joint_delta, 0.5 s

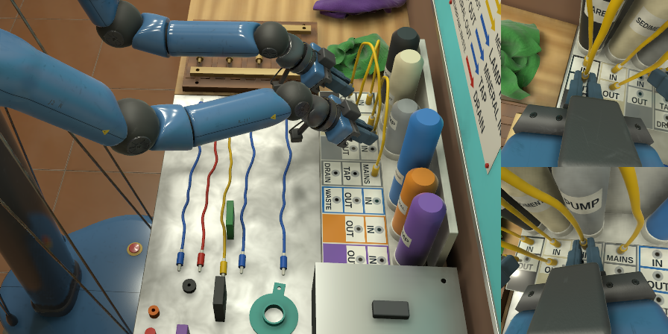R joints -27 30 54 -16 -35 21, 707 70 86, 73 20 -65, 27 -96 0, 12. L joints -3 9 84 -8 -44 10, 664 210 85, 76 6 -64, 8 -100 0, 12. Torso joints 786. Base. Camera 528 -812 1111, -5 61 -79, 100 6 -2

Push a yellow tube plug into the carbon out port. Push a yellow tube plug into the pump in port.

R502526416475551526488 L498513446487535513488 B500500500
